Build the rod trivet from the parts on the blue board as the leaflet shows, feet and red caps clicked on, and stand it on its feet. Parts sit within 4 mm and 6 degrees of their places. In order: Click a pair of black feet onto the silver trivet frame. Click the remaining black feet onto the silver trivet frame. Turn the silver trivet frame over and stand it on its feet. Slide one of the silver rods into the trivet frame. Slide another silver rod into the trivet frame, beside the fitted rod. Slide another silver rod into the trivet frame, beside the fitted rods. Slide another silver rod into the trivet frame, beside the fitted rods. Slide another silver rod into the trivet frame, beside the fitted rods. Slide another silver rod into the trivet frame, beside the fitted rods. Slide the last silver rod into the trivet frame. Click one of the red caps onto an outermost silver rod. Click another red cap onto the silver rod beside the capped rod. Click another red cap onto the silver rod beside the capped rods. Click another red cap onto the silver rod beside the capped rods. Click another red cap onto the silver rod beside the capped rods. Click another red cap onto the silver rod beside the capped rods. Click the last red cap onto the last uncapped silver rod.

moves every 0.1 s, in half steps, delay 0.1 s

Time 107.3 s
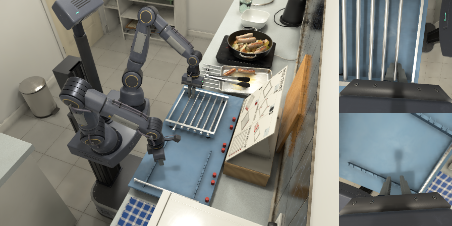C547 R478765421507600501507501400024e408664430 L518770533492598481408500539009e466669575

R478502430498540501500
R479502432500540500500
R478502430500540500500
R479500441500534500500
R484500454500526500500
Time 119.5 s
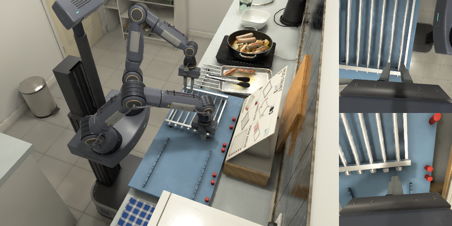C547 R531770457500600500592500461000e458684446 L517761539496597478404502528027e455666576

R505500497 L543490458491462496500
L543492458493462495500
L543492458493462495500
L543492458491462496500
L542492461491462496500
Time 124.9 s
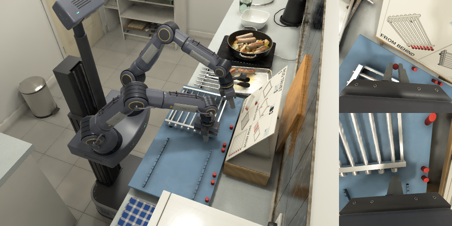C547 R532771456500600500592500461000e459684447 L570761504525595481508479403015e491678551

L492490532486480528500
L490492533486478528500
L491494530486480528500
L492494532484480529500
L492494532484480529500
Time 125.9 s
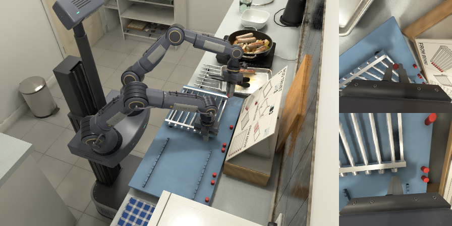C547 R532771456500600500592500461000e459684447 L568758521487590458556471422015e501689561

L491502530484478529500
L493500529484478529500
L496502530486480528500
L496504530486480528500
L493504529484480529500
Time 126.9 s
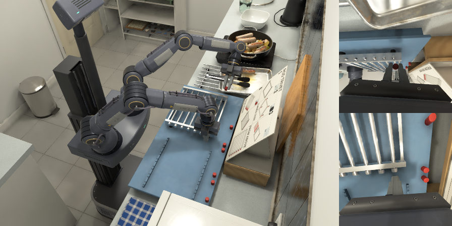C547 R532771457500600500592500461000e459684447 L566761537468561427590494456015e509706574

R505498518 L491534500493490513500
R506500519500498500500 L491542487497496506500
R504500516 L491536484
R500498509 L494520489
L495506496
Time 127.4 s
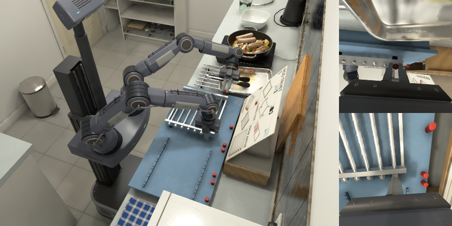C547 R534771461500600500593500462000e460685449 L565769537468554422593500462015e510709575

hold
hold
R498500501 L494498494
R499500503 L492498489
L490498485
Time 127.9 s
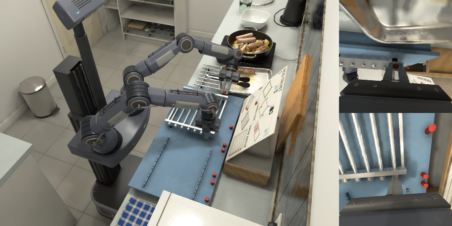C547 R534771461500600500593500462000e460686449 L564770536468555422593500462015e510709575

R499498503 L491498487
L492498486
L492498486
hold
hold
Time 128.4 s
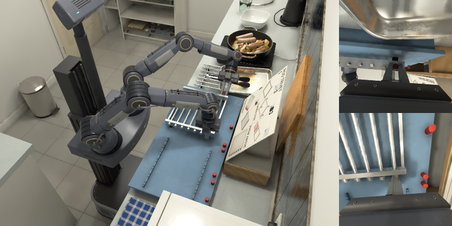C547 R534771461500600500593500462000e460686449 L563770533469555422593500462015e509707575

hold
R499498503 L494498489
R500498504 L490498482
R500498509 L488498477
R501498515 L489498476
L489498476
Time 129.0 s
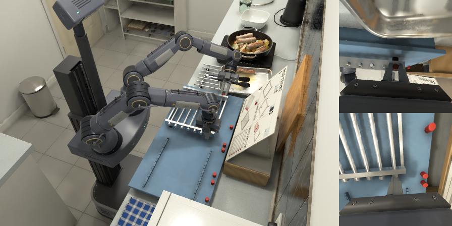C547 R534771460499600498592500462000e461686449 L563770533470556423593500463015e508705574

hold
R499498507 L492498486
R496498500 L497498495
R494498494 L498498501
R494498489 L500498504
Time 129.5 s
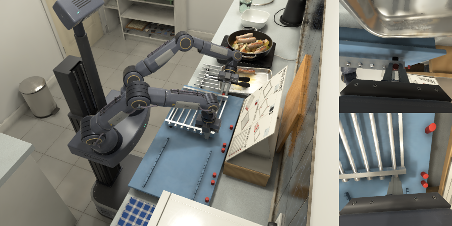C547 R534771460500600500593500462000e460685448 L563770532468555423593500462015e509706574

L498498505
hold
hold
L499498503
R495498496 L499498503500500500510
R488496477 L498498501500500500509
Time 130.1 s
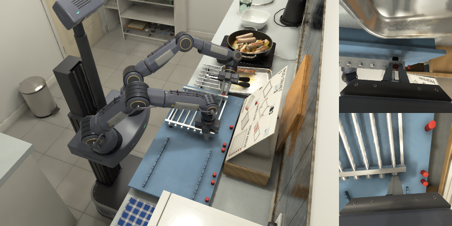C547 R533770459500600500593500462000e460685448 L563770533468555422593500462015e509707574

R479490452 L497498499
R469482430
R467476422 L496498497
R472478436
R481484456 L498494501
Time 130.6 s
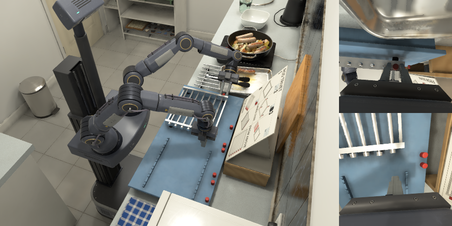C547 R527766444500600500593500462000e453680439 L563770533468555422593500462024e509707574

R488492477 L502472508
L504450511501502497503
L501452497507508487500
L498468480511516478500
L495484466515520474500
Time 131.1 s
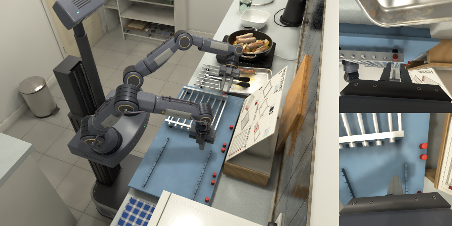C547 R526766441500600500593500462000e452680438 L564761532469560426590494457026e507702572

L496492463516520471500
L496496463516520471500
L497496465514520472500
L498496462514522472500
L498494462516522471500
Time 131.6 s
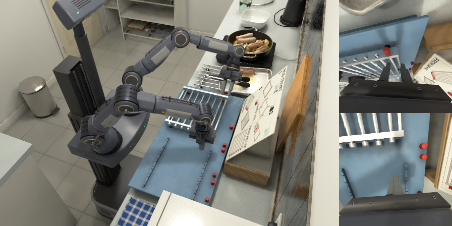C547 R526766441500600500593500462000e452680438 L564760523474576441577479439027e504694565

L498496462516520471500
L498496462514520472500
L498498462514520472500
L500498463516520471500
L500500463516520471500
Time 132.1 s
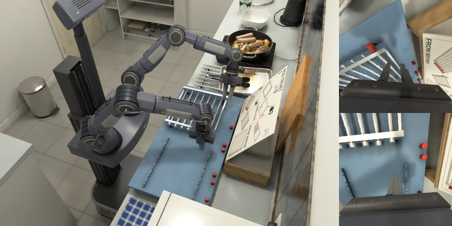C547 R526766441500600500593500462000e452680438 L564760513486589457557471423027e499686558

L500500463514520472500
L499502464514520472500
L499502464514520472500
L500502462516520471500
L502504462516520471500
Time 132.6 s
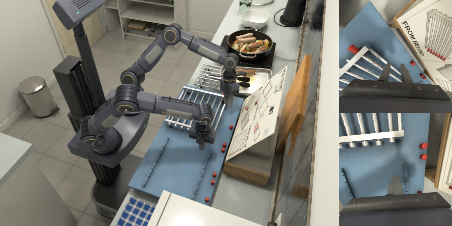C547 R526766441500600500593500462000e452680438 L565761504503595470534471410027e494681552

L500506463514520472500
L500508463514520472500
L500508463514520472500
L502508462516520471500
L502510462516520471500
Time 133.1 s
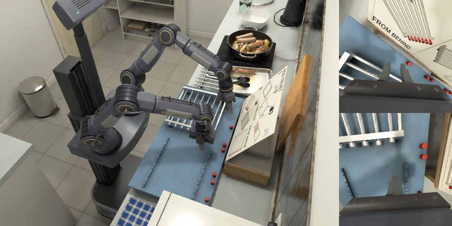C547 R526766441500600500593500462000e452680438 L566763494524595481510478403027e490678545

L501510461514520472500
L501510461514520472500
L501508461516520471500
L501508461514520472500
L500506463513520474500
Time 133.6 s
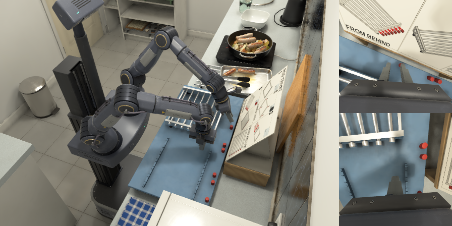C547 R526766441500600500593500462000e452680438 L567766483544589487487492401027e487677534

L501504472511516478500
L498502480508510485500
L497500490
L498498496501502497500
hold
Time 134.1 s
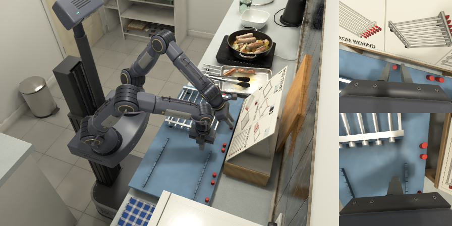C547 R526766441500600500593500462000e452680438 L567767479553584488478500402027e484676528

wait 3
L499498503
L499500503
hold
hold
L498498501
hold
L498506501
L498522501
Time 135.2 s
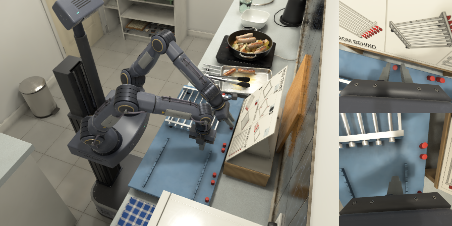C547 R526766441500600500593500462000e452680438 L567768479553584488478500402027e484677528

L498534501
L498534501
L496524502
hold
hold
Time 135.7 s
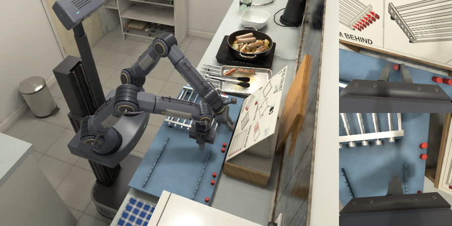C547 R526766441500600500593500462000e452680438 L567775479553584488478500402027e486679525

hold
L498498501500500500473
hold
hold
hold
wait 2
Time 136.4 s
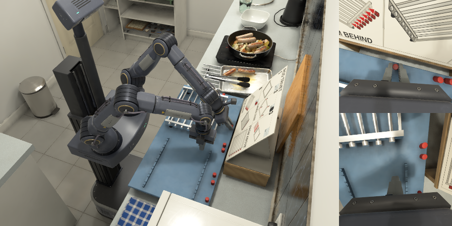C547 R526766441500600500593500462000e452680438 L567775479553584488478500402015e486679525

hold
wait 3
L497470499e500494516
L497442504498498501500e495486532
L495436516494492510500
L492454532490486519500
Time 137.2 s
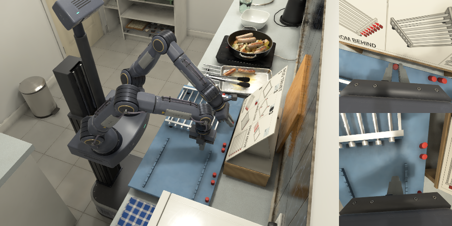C547 R525766441500600500593500462000e452680438 L567766481551585488481498402015e485676531

L492472541487482526500
L492484543486480528500
L491490546486480528500
L490492544486480528500
L490490544484480529500
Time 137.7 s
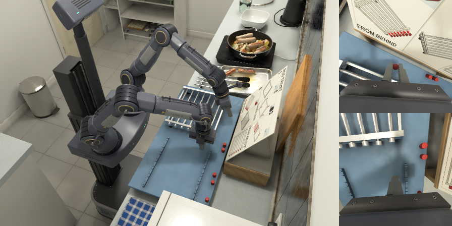C547 R526766441500600500593500462000e452680438 L565762492532594484501483401015e488676543

L490488544484480529500
L490490544486480528500
L490490544486478528500
L490492544484478529500
L492492543484478529500
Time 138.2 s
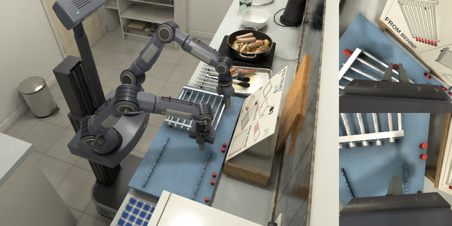C547 R526766441500600500593500462000e452680438 L563759503510596474525473407015e490678552

L491494542486480528500
L491496542486480528500
L491498542484480529500
L491498542484480529500
L491498542486480528500
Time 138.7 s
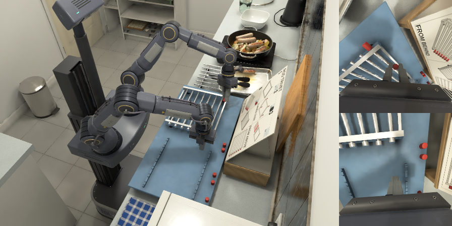C547 R526766441500600500593500462000e452680438 L561759514491592461550470418015e494682559

L491498542486480528500
L491500542486478528500
L492502543486478528500
L493504542484480529500
R497500504 L492504541484480529500
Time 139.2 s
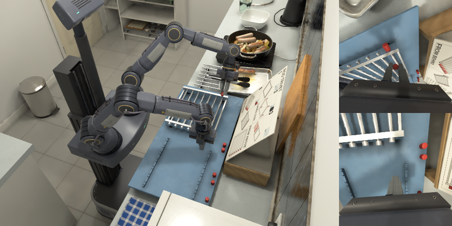C547 R526766441500600500593500462000e452680438 L560759526477581446571476434015e498688566

R496504523 L492504541486480528500
R494510547 L492502541486480528500
R493516570 L495502541486480528500
R493520579 L494504540486480528500
R492516566e511502537 L494504540485480526500
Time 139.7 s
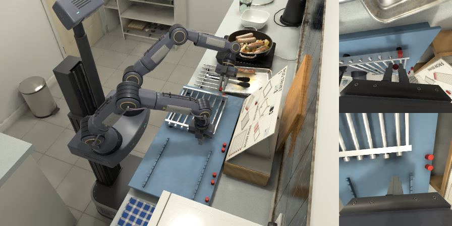C547 R525769454500600500593500462000e453680444 L559760537469566431587489451015e503695573

R494510544 L494506535485480526500
R499504528 L493518520488484520500
R503500521 L491534505493490513500
R504498516 L491540491497496506500
R503498514 L491538487
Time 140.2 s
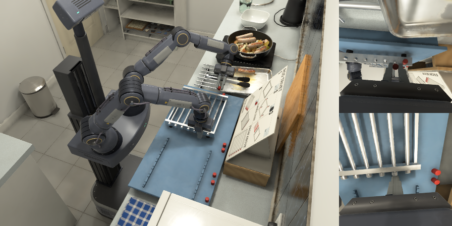C547 R525771463500600500593500462000e454680449 L558767541468554422593500462015e505702577

R503498510 L492520490
L495506496502500499500
hold
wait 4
L496498497
hold
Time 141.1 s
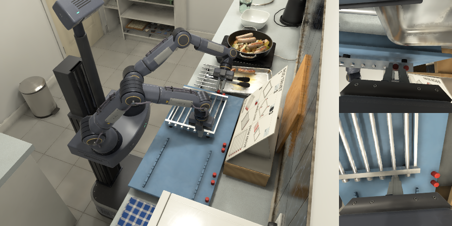C547 R526770464500600500593500462000e455681449 L557770540468555422593500462015e506702577

hold
hold
R496500502 L494498494
R497500504 L493498488
L492498486
R499498503 L493498488
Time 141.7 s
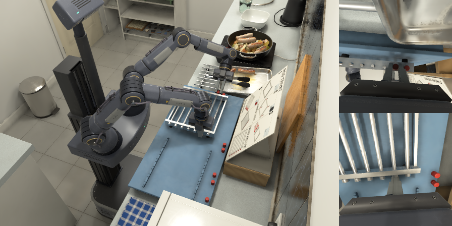C547 R526771464500600500593500462000e455681450 L556770538468555422593500462015e505702577

L493498488
L493498488
L495498491
hold
hold
R499498503 L492498489
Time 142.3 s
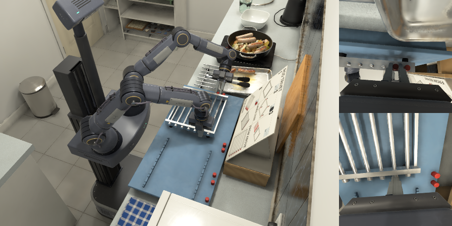C547 R526771464500600500593500462000e455681450 L556770536469555423593500462015e505701576

R500498504 L490498482
R500498509 L488498477
R501498515 L488498474
hold
hold
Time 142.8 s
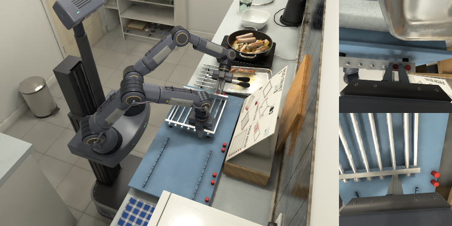C547 R526771464499600498592500462000e455681450 L555770536470556423593500463015e504699576

R498498505 L492498486
R495498498 L495498496
R494498494 L498498501
R494498489 L500498504
L501498506
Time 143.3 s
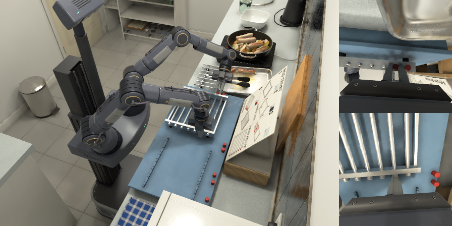C547 R525770463500600500593500462000e455680449 L555770536468555423593500462015e505700576

hold
hold
hold
R488496477 L498498501500500500510
R479494452 L497498499500500500509
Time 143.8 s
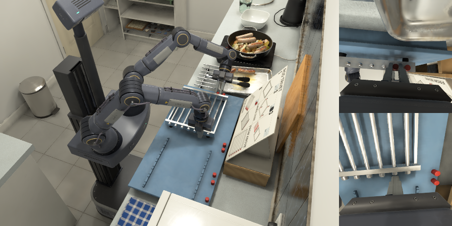C547 R525770461500600500593500462000e454680448 L556770536468554422592500462015e505701576

R470486428
R464482417
R460478410
R461478407 L497494499
R462478409 L501472506
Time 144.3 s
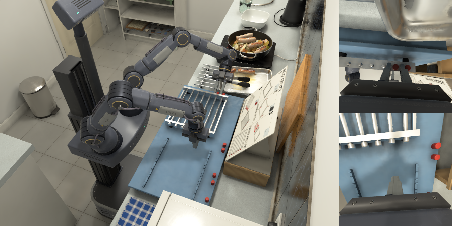C547 R516766440500600500593500462000e444675437 L556770536468554422593500462024e505701576

R463478411 L503450510501502497500
R462478414 L499452489507508487500
R464480417 L496468463513516477500
R471484434 L494482447514520472500
R481490456 L494492444514520472500
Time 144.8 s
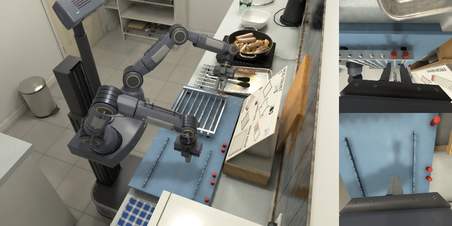C547 R508761419500600500593500462000e435672428 L556761531469564430588491453024e501693572

R489494481 L493496442514520472500
L494496444514520472500
L494494444514520472500
L494496444516520471500
L495496441516520471500
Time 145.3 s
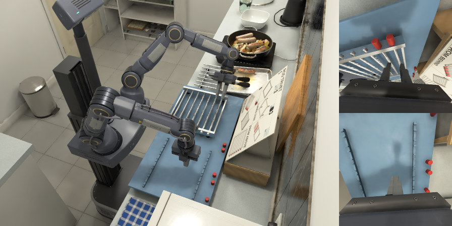C547 R507760416500600500593500462000e434672427 L555760516476580445573477436024e497685563

L494496444514520472500
L496498443514520472500
L497498445514520472500
L497500445516520471500
L497500445516520471500
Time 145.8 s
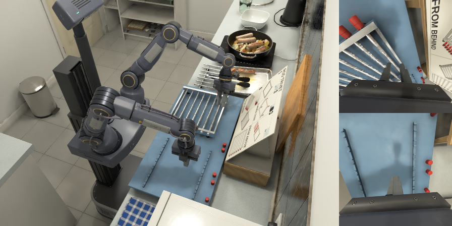C547 R507761416500600500593500462000e434672427 L555760501489591460553471420024e493680555

L496502443514520472500
L496504443514520472500
L498504442514520472500
L499504444514520472500
L497506445514520472500
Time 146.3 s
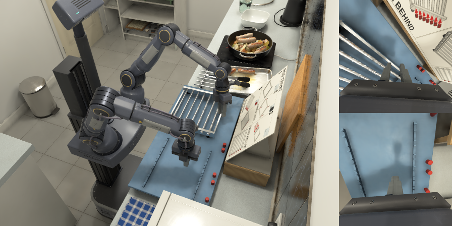C547 R507761416500600500593500462000e434672427 L555762484509596474527472408024e490678544

L497508445516520471500
L499508444516520471500
L499508444514520472500
L498510442514522472500
L499508444514520472500
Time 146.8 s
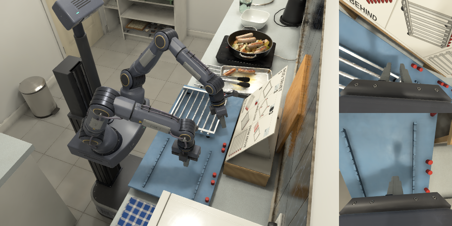C547 R506761416500600500593500462000e434672427 L555764471528595483505480402024e487677531

L497508440516520471500
L500508441516520471500
L500508441514520472500
L500508445512520473500
R498498501 L498504458509516479500
